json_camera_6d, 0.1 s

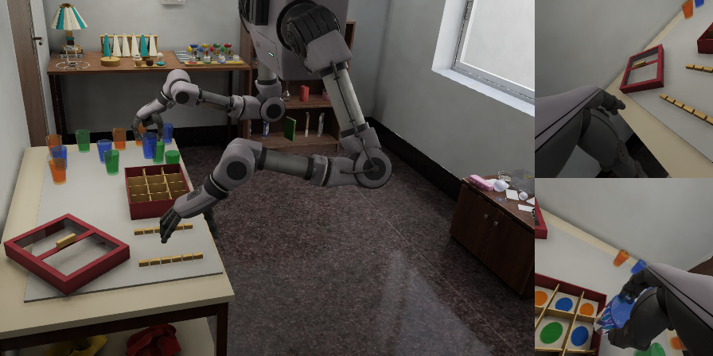R -408 -141 1725, -6 89 46, -100 -7 0, 48, tips 15 15 124, 23 77 125, 5 79 125, -12 42 56, -28 40 52. L -183 133 1199, -6 89 45, 100 4 6, 96, tips 15 12 123, 26 -105 124, 5 -106 125, -16 -106 122, -40 -102 103. Base. Camera 862, 6 -89 -45
{"right": {"position": [-0.408, -0.141, 1.725], "rotation": [-0.029, 0.454, -0.890, -0.998, -0.069, -0.003], "gripper": 0.048, "thumb": [0.015, 0.015, 0.124], "index": [0.023, 0.077, 0.125], "middle": [0.005, 0.079, 0.125], "ring": [-0.012, 0.042, 0.056], "little": [-0.028, 0.040, 0.052]}, "left": {"position": [-0.183, 0.133, 1.199], "rotation": [-0.032, -0.451, 0.892, 0.998, 0.040, 0.056], "gripper": 0.096, "thumb": [0.015, 0.012, 0.123], "index": [0.026, -0.105, 0.124], "middle": [0.005, -0.106, 0.125], "ring": [-0.016, -0.106, 0.122], "little": [-0.040, -0.102, 0.103]}, "base": [0.000, 0.000, 0.000]}

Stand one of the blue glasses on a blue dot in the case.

{"right": {"position": [-0.399, -0.113, 1.725], "rotation": [0.040, 0.450, -0.892, -0.997, -0.037, -0.063], "gripper": 0.033, "thumb": [0.016, 0.030, 0.122], "index": [0.022, 0.070, 0.124], "middle": [0.005, 0.071, 0.123], "ring": [-0.012, 0.042, 0.057], "little": [-0.027, 0.039, 0.052]}, "left": {"position": [-0.183, 0.133, 1.200], "rotation": [-0.032, -0.452, 0.892, 0.998, 0.041, 0.057], "gripper": 0.096, "thumb": [0.015, 0.012, 0.123], "index": [0.026, -0.105, 0.124], "middle": [0.005, -0.106, 0.125], "ring": [-0.016, -0.106, 0.122], "little": [-0.040, -0.102, 0.103]}, "base": [0.000, 0.000, 0.000]}
